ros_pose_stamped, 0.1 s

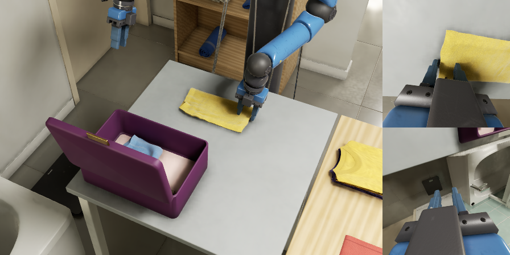R 436 -323 212, 37 0 -93, 93 0 37, 30. L 347 125 26, 1 -9 -100, 6 -99 9, 41. Base. Camera 1448 541 1225, -58 -34 -74, -50 87 0
right_pose: {position: {x: 0.4363, y: -0.3232, z: 0.2118}, orientation: {x: 0.695, y: 0.694, z: 0.134, w: 0.134}}
right_gripper: {position: 0.0295}
left_pose: {position: {x: 0.3473, y: 0.1253, z: 0.0261}, orientation: {x: 0.998, y: 0.029, z: 0.002, w: 0.046}}
left_gripper: {position: 0.0407}
base: {forward: 0.0000, left: 0.0000, turn_left: 0.000}

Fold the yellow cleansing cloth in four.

left_pose: {position: {x: 0.3476, y: 0.1240, z: 0.0178}, orientation: {x: 0.998, y: 0.033, z: 0.003, w: 0.044}}
base: {forward: -0.0002, left: 0.0000, turn_left: 0.000}
